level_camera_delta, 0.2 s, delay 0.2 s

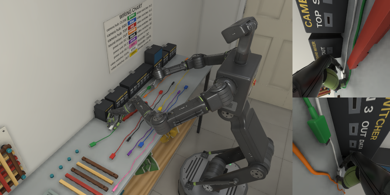R 94 1059 1591, 51 65 56, -74 0 67, 13, tips 15 27 124, 15 66 125, 6 44 75, -10 40 66, -21 39 60. L -223 1059 1057, -39 67 -64, 86 1 -52, 14, tips 14 -27 124, 15 -68 125, 6 -44 74, -10 -40 66, -22 -39 59. Base. Camera 1911, -1 62 78, 100 1 0

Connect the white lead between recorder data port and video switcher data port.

R501501501500500500487t503527491i505474490m500500495r500500496l501500497 L499501500500500500492t501495500i501506500m500500500r500500500l500500499 B500500500
